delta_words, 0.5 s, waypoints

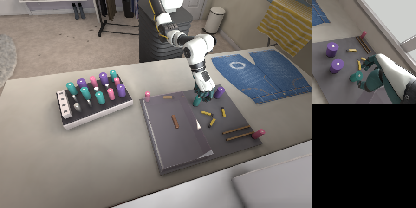R 258 526 438, 1 100 0, 66 0 -75, 40, tips 15 20 124, 24 74 125, 6 75 125, -10 40 66, -22 39 59. Base. Camera 621, 6 82 57, 100 -8 0

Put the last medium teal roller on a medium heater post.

R down 41 ccw 1 close 7t500506500i500494500m500494500r500500500l500500500 B500500500
